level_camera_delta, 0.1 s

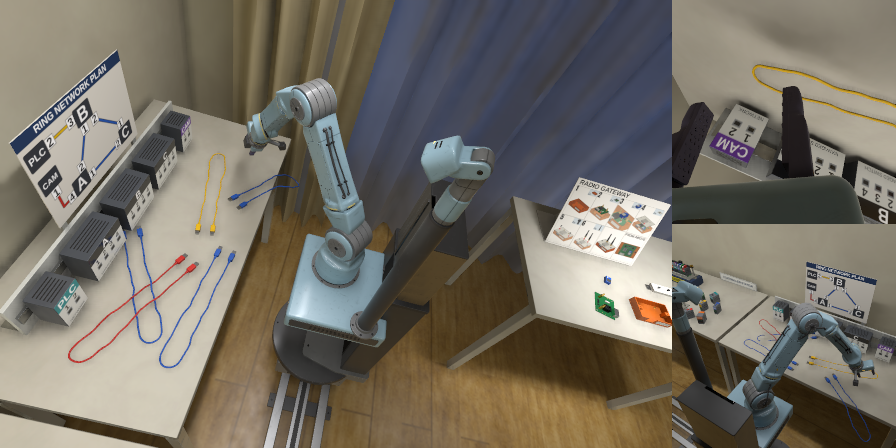R -97 974 1057, -23 92 32, 31 38 -87, 58. Base. Camera 1105, 18 77 61, 97 -22 0

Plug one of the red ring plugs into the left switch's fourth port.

R471509472507491492496 B500500500
